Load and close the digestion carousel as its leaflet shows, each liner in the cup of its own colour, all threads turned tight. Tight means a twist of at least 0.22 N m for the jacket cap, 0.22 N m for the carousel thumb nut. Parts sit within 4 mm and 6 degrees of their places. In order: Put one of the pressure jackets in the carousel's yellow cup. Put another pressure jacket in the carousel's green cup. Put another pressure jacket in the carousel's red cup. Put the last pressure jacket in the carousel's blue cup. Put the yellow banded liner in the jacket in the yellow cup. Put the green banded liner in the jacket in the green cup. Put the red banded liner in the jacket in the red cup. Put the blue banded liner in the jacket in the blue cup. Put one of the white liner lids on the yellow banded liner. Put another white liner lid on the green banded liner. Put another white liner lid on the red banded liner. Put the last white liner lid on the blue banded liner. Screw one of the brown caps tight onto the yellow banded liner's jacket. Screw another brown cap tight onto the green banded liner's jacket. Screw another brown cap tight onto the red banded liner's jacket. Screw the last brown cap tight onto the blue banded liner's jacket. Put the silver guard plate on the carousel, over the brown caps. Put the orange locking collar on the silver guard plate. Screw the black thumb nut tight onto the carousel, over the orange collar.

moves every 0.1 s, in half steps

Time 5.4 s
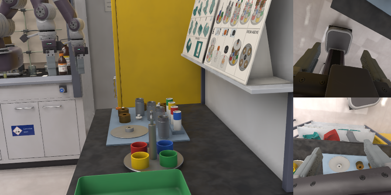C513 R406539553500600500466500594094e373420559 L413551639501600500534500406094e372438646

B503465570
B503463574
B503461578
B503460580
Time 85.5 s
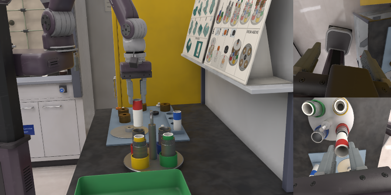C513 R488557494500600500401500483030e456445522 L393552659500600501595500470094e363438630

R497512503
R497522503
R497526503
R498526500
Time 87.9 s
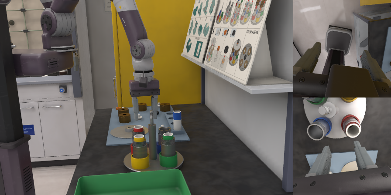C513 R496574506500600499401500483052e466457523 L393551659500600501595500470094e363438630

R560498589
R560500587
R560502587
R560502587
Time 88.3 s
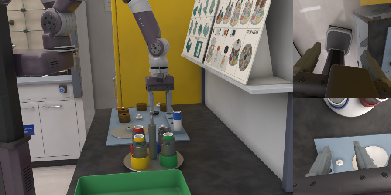C513 R510574525500600499401500483052e474458536 L393552659500600501595500470094e363438630

R558500588
R560500587
R557502584502498500500
R550502571
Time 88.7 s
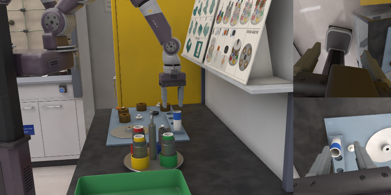C513 R522575543499600499402499483052e480462549 L393552659500600501595500470094e363438630

R536500552
R518498529
hold
hold
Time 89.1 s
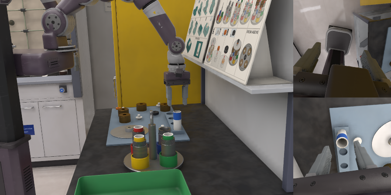C513 R526575549499600500402499483052e482464553 L393552659500600501595500470094e363438630

hold
hold
hold
R500518498
R498536498500500498500
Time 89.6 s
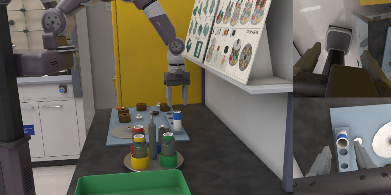C513 R526575549500600500402500483052e483465553 L393552659500600500595500470094e363438630

R498542498
R498536498
R496522499
hold
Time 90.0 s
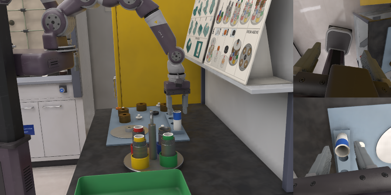C513 R526584549500600500402500483052e484471553 L393552659500600501595500470094e363438630

hold
R498496498500500500460
R498498498500500500460
R498498498500500500460
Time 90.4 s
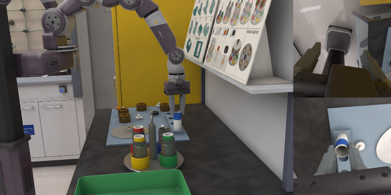C513 R526584549500600500402500483030e484471553 L393552659500600500595500470094e363438630

hold
hold
hold
R498474498
R496450493
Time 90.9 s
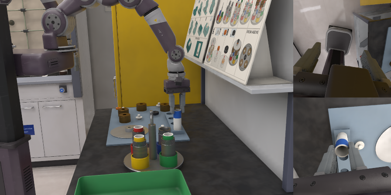C513 R526581548501600500402501483030e484470553 L393552659500600500595500470094e363438630

R489438466
R479440439500502500500
R473448420
R471456412500502502500
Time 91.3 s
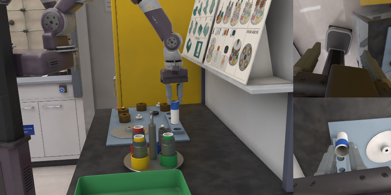C513 R522569535501600500401501484030e479459546 L393552659500600500595500470094e363438630

R472458408500502502500
R472458408500504500500
R470460408
R471460410498502500500
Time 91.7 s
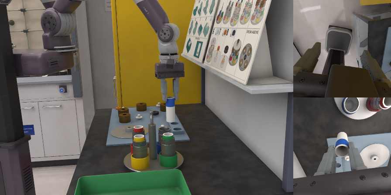C513 R516561516501600501401501486030e473454535 L393552659500600500595500470094e363438630

R470468408
R473476410498502500500
R475488423
R482496443498502500500
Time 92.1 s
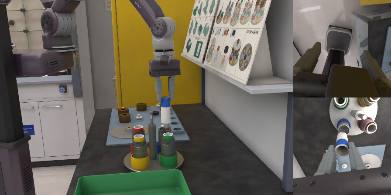C513 R511557498500600500401500487030e468452526 L393551659500600501595500470094e363438630

R489500468
hold
R498498500500500500500
hold
